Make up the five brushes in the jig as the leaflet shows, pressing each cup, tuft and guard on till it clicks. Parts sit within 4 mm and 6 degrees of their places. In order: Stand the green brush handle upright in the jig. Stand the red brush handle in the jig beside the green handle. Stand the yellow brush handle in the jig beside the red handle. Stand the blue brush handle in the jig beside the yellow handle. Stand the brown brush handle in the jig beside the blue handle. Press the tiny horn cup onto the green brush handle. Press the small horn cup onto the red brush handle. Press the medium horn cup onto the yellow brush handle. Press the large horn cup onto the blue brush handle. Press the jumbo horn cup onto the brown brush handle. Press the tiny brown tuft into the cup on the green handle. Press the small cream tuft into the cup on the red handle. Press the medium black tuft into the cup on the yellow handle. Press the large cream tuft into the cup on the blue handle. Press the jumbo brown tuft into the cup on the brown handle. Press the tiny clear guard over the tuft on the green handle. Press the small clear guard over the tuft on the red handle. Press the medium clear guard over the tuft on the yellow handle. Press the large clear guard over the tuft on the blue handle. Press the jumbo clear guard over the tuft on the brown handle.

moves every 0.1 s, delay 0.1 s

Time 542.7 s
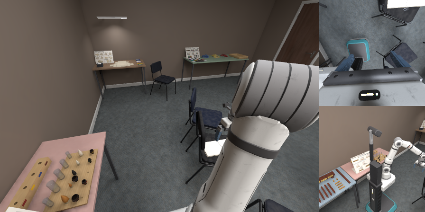C535 R590628361500600501598499522110e545526295

B545499492
B543499492
B540499492
B538498492
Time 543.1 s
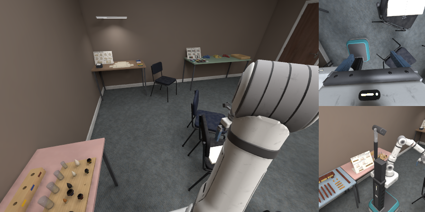C535 R590628361500600501598499522110e545526294

B536498492
B533498492
B530498493
B528498493
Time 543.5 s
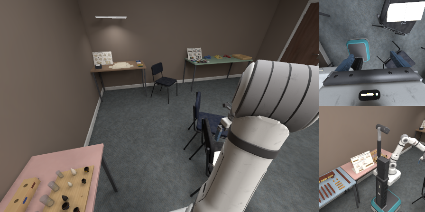C535 R590628361500600500598499522110e545526294

B526497495
B523497496
B520497498
B517497500
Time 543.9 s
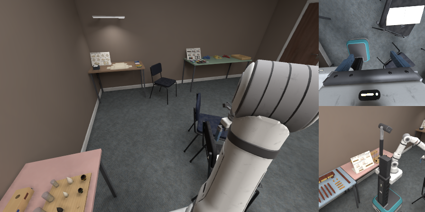C535 R590628361500600501598499522110e546526292

B514497501
B511497502
B508497502
B505497502
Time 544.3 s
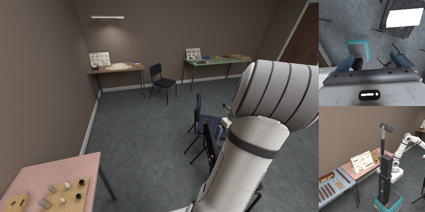C535 R590628361500600501598499522110e546526293

hold
hold
hold
B500500501
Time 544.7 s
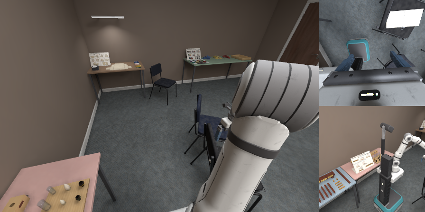C535 R590628361500600501598499522110e546526293

B501500506
B502500513
B504500522
B505500531
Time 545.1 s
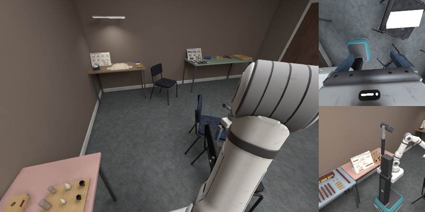C535 R590628361500600501598499522110e546526293

R499500501 B506500541
B507501552
B509501562
B511501570
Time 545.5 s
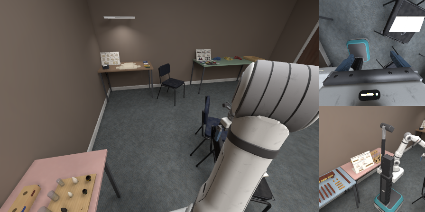C535 R590628361500600501598500522110e546526293

B511501578
R500500500 B512502589
B513503596
R498500501 B514503604
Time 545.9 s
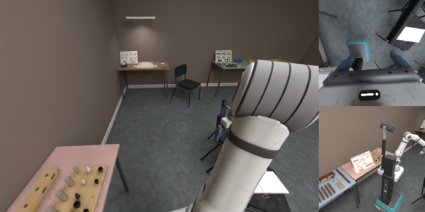C535 R590628361500600501598500522110e546526293

B514504609
B516506612
R498500500500499500500 B517507613
R498500501 B517506612
